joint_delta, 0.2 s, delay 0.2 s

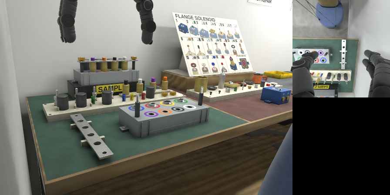R joints 129 1 -92 115 -70 34 122, 456 222 271, -1 0 -100, 4 100 0, 138, tips 0 -81 177, 15 79 179, -15 79 179. Torso joints 604. Base. Camera 55 386 268, 81 -51 -28, -52 -85 4

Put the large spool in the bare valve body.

R472542422457497466464475t500511499i500482499m500482499 T499 B500500500
